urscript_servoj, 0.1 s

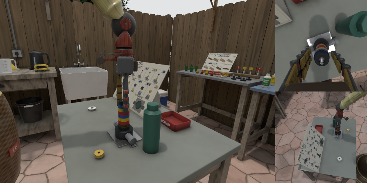R joints 3 19 28 95 0 39 1, 588 -26 138, -1 0 -100, -6 -100 1, 62. Torso joints 244. Base. Camera 481 -540 338, 29 92 -27, 96 -29 2
servoj([0.0467, 0.3247, 0.4806, 1.6527, -0.0067, 0.6844, 0.0172])
rq_move(136)
set_torso([0.244])
set_base([0.000, 0.000, 0.0000])

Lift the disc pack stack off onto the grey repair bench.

servoj([0.0487, 0.3610, 0.5106, 1.6464, -0.0069, 0.6158, 0.0160])
